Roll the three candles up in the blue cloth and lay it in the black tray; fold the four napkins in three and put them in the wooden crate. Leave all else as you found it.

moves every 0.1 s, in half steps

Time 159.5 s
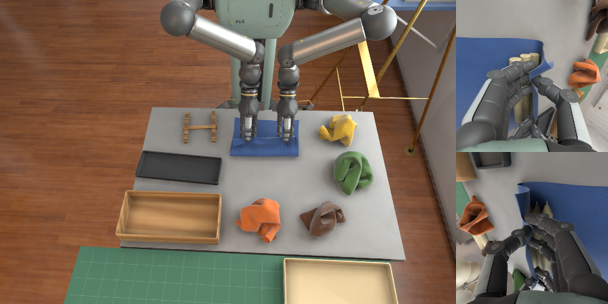C558 R510760433496579439507561579000t500491645i523499644m500508648r477498645e456657471 L544761433497579438494438422000t500508644i523496645m500491647r477496645e607663467

R496486474506500500500 L497486476506500500500t500492497i500502499m500508497r500503499
R496490474506500498500 L496488474506500500500t500491496
R496492474506500498500e478512497 L498492474506500500500i500502499m500509497r500503499e514510501
R498496472506500500500e482516495 L498496472506500500500t500490495i500502499e512514499
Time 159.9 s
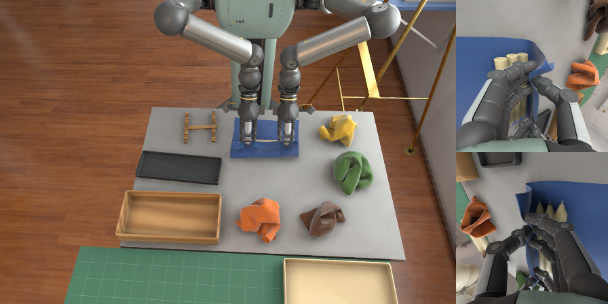C558 R509758427497582443507557582000t500491645i523499644m500508648r477498645e451657471 L543758426497582443493443418000t500507644i523498644m500490647r477498645e609663467

R498500472508500500500 L498500472508500500500
R498500472508500500500 L498502472508500500500
R496500472506500500500 L498500472506500500500m500510496
R496502472506500500500 L498500472506500500500
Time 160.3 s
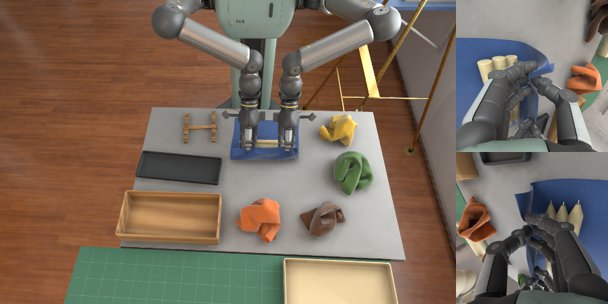C558 R509758420497585448507553585000t500491645i523499644m500508648r477498645e449659470 L543759419497585447493447415000t500507643i523499644m500490647r477498645e610665467

R496504472508500500500 L498502472506500500500t500491496
R498506474508500500500 L498506474508500500500
R498508474508500500500 L498510474508500500500
R499512476508500500500 L498512474508500500500r500503499
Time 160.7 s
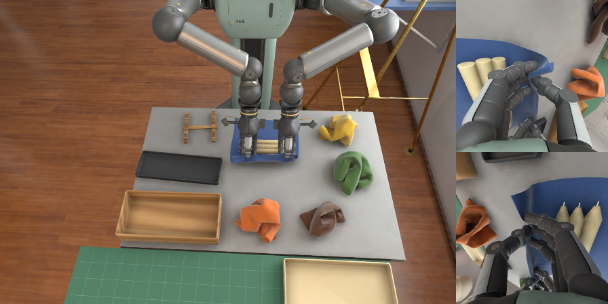C558 R509760414497588453507547588000t500491645i523499644m500508648r477498645e450661470 L543761413498588452493452412000t500507643i523499644m500490648r477498645e609666466

R497514476508500498500 L499512476508500500500
R497512478508500498500 L499510478508500500500
R497510480506500500500 L499510482506500500500
R499508486504500500500 L499508486504500500500
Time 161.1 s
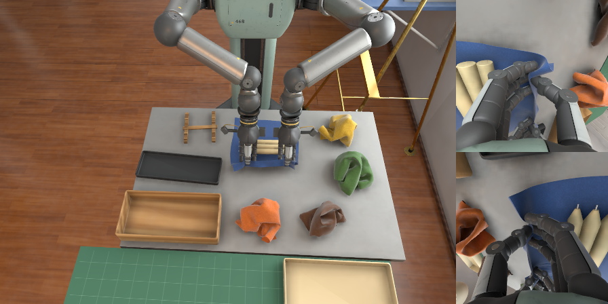C558 R508763409498591458507542591000t500491645i523499644m500508648r477498645e451664469 L542763408498591458493458410000t500506643i523499644m500490648r477499645e606668465

R500504492504500500500 L500504492504500500500
R498500496 L500500496i500501500
hold
Lm500511496
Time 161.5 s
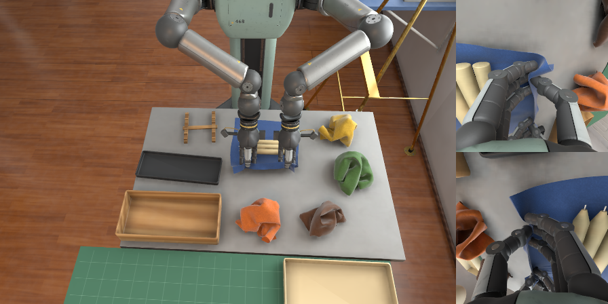C558 R508764407498592460507540591000t500491645i523499644m500508648r477498645e451665468 L542764407498591460493460409000t500506643i523499644m500490648r477499645e605669464

hold
Lt500491496
Le504518498
L498500504e510542495
Le514556495
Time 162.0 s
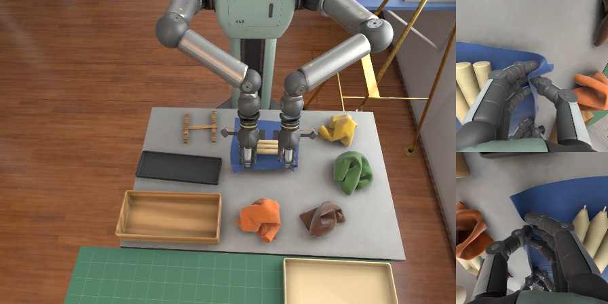C558 R508764407498592460507540591000t500491645i523499644m500508648r477498645e451665468 L542764407498591459493459409000t500506643i523499644m500490648r477499645e607673464

Le510554495
Le508550498
L500498502500500500500e504550496
R500500502502502500500 L498500502502500500500
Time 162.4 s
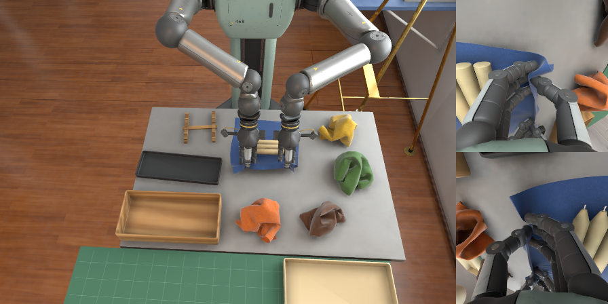C558 R508764407498592460507540591000t500491645i523499644m500508648r477498645e451665468 L542764407498592460493460409000t500506643i523500644m500490648r477499645e609684464

R500502500506502500500 L498502500506500500500
R498504496510500499500 L498504496510500499500e484494495
R498504494514500499500 L500504494514500499500e478482493
R498506494516500499500 L500504494516500499500
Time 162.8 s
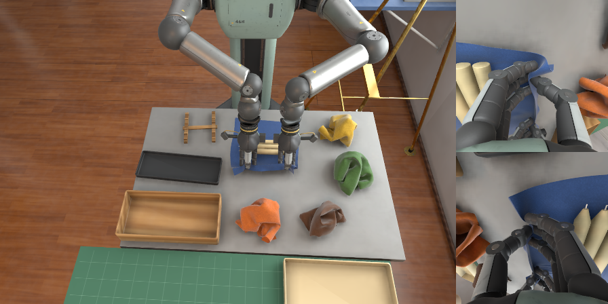C558 R508765406498595468508532594000t500491645i523499644m500508648r477498645e453667468 L542766405498595468493468406000t500506643i523500644m500490648r477499645e606683463

R498506494518500499500 L498504494518500501500e469480492
R498506496520502499500 L500506496520500501500e465474492
R500504500520502499500 L500502498520500499500e461474492
R498504504520500499500 L500504502520500499500
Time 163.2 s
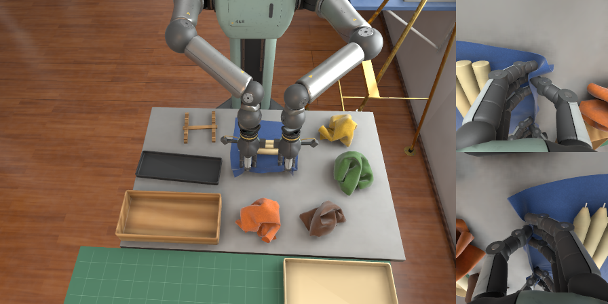C558 R508767406499598482509518598000t500492645i523499644m500508648r477498645e458669467 L542768405499598482492482402000t500506643i523500644m500489648r477499645e600678461

R498506504520500499500 L500504504520500499500
R498506504520500499500 L500506504520500499500
R500504504518500499500 L500504504520500499500
R498504502518500499500 L500504504518500497500
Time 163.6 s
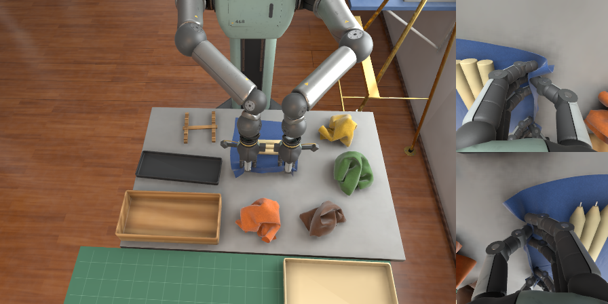C558 R508768406500600497508503600000t500492645i523498644m500508648r477498645e465672466 L542769405499600498492498400000t500506643i523500644m500489648r477499645e592679460

R498504502518500499500 L500502504516500497500
R498500502512500499500 L500500502514498499500
R500500504508500500500 L500502502510498499500
R500500504506500500500
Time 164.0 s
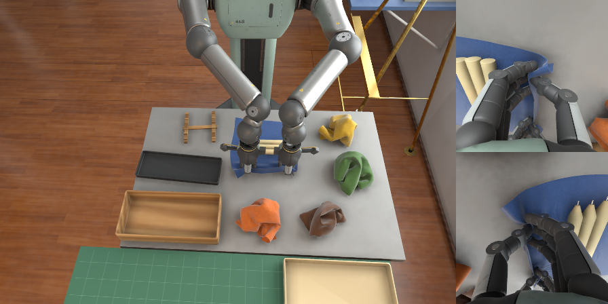C558 R508769406500600506508494599000t500492645i523498644m500508648r477498645e473676466 L542770406500600507493507401000t500506643i523500644m500489648r477499645e584680459

R498500504
L500500504500500500500
Lr500502499
hold
hold
R498502504 L500502502
hold
Lt500491496
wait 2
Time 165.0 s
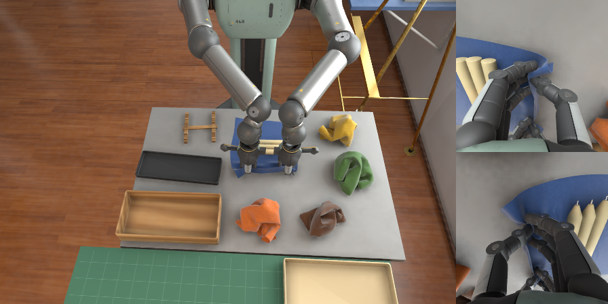C558 R508769406500600507508493599000t500492645i523498644m500508648r477498645e475676467 L542770406500600507493507401000t500506643i523500644m500489648r477499645e583680458

hold
Rt500512494m500488495r500499499 Lt500492496
R498502502t500507497i500504501m500493497r500503500 L500500500t500497498i500497501m500508497r500498500
R498502498t500502499i500507502m500497498r500507501 L500500498t500502500i500493502m500504498r500494501
R498500498t500495500i500512502m500503498r500512501 L500500496t500508502i500488503m500498499r500489502
R498500498t500498500i500507502m500499498r500508501 L498500496t500505502i500493502m500501499r500493502
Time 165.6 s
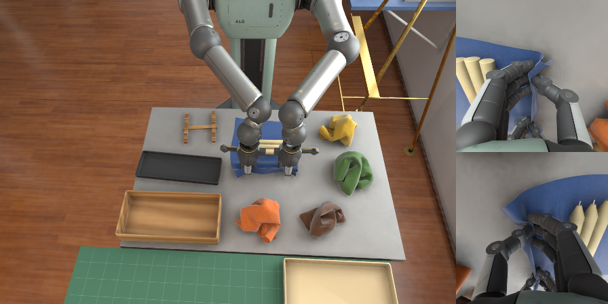C558 R508769405500600507508493599000t500492644i523505645m500509648r477505646e476677467 L542770405500600507493507401001t500508644i523494646m500489647r477494646e583680458

Rt500494500i500507501m500503498r500507501 L498500498t500509502i500493501m500497499r500493501
R498498500t500495501i500503501m500502500r500503501 L500500498t500506501i500497500m500499499r500497500
R498498498t500491501i500505500m500505500r500505500 L500500498t500510501i500495500m500496500r500495500
R500500498i500503500m500503501r500503500 L500500498t500507501i500498500m500499500r500498500
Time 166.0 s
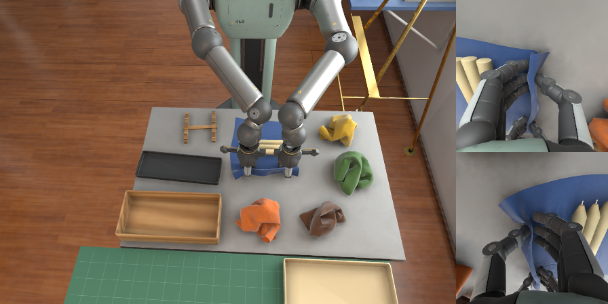C558 R508769404500600507508493599007t500487645i523511647m500511646r477511647e478678467 L542770404500600507493507401008t500513644i523487647m500487646r477488647e581680458

R500500498t500491500i500505500m500505500r500505500 L500500498t500510501i500496500m500496500r500496500
R498500500i500503500m500503500r500503500 L498500498i500498500
R498500500t500491500i500505500m500505500r500505500 L498500498t500511501i500495500m500494500r500495500
R500500500t500494501 L498500498t500507501i500497500m500497500r500497500
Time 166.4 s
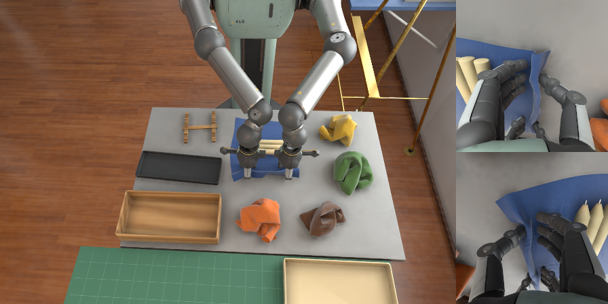C558 R508769403500600507508493599019t500479644i523516646m500516646r477516646e480679467 L542770403500600507493507400019t500520645i523484647m500483646r477484647e580680458

R500500500t500492500i500506500m500506500r500506500 L496500498t500510501i500494500m500495500r500495500
R500500502t500494500 L496500498i500496500
R500502502t500491500i500507500m500506500r500507500 L496500498t500510500i500494500m500494500r500494500
R502502502t500494500i500504500m500504500r500504500 L494500498t500507500i500497500m500497500r500496500
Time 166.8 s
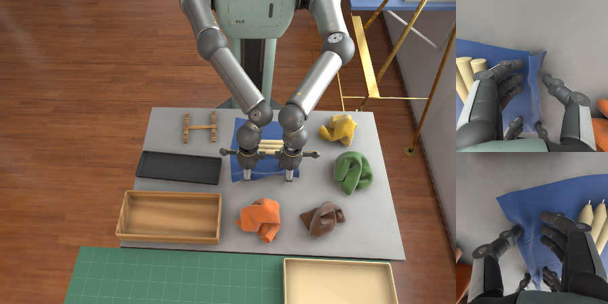C558 R507769402500600507508493599032t500472644i523522646m500522646r477522646e481680468 L542770401500600507493507400031t500527645i523478647m500478646r477479647e578680458

R502500502t500492500i500506500m500506500r500506500 L494500500t500509500i500495500m500494500r500494500
R502500502t500493501 L494500500
R504502504t500492500i500506500m500506500r500506500 L494500500500502500500t500509500i500494500m500494500r500494500
R504502504r500504500 L494500502i500495500
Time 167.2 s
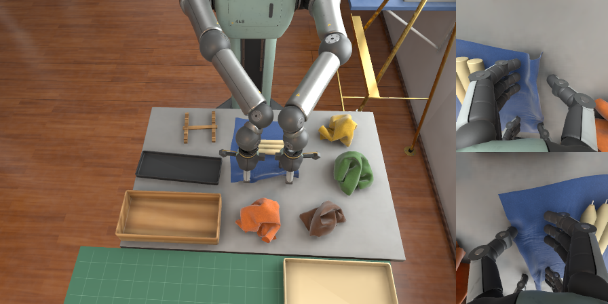C558 R507769401500600507509493599044t500466644i523528647m500528647r477528647e483681468 L543770400500600507493507400044t500535645i523473647m500473646r477473647e577681458

Rt500495501 Lm500497500
L492500504t500502500
Rt500504500 Lt500501501
Rt500505500 Lt500499501
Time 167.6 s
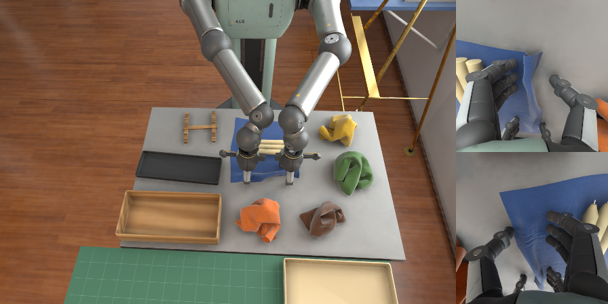C558 R507769400500600506509494599050t500462645i523531647m500531647r477530647e484682468 L543770400500600507493507400050t500538645i523470647m500470646r477470647e576681458

Rt500506500 Lt500495500
R501500512500500500500t500506500 L495498510500502500500t500494500
R495494518496500500500t500505500 L499490512494502500500t500494500
R489480521490500501500t500505500 L503478516488502499500e548476503
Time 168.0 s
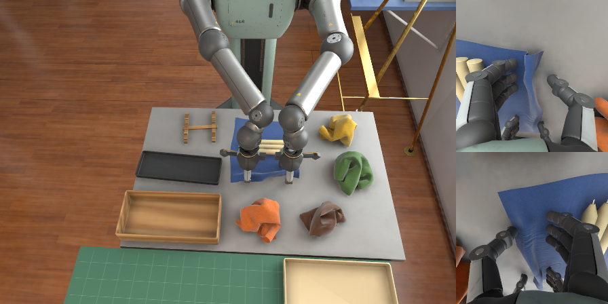C558 R508769401500600505508495600045t500468645i523531647m500531647r477530647e480679467 L542769400500600505492505400046t500533645i523470647m500470646r477470647e579680458

R485460521482498501500t500501500 L513462517482502499500t500499500e571458510
R486452527480502499500i500499500m500499500r500499500e406444500 L514456525482498501500t500499500i500501500m500501500r500501500e573454516
R486460535488514499500 L516462533488486503500e559460517
R488472541496522498500t500501500i500499500m500499500r500500501 L518472537494476502500m500500501e539466514
